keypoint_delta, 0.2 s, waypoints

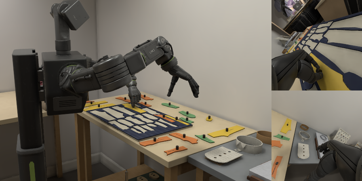R 175 310 1191, 0 100 0, 100 0 1, 81, tips 13 -10 103, 18 89 104, 3 90 105, -11 90 102, -24 88 86. L -18 555 1866, 4 100 -2, -31 3 95, 4, tips 13 -27 104, 13 -51 105, 5 -37 61, -8 -34 54, -18 -33 49. Base. Camera 1432, 0 24 97, 100 0 0

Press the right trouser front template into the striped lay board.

R500500500500500498500500500t500500500 L499487501499500506502500497t500504500i500496500m500500501r500500500l499500501
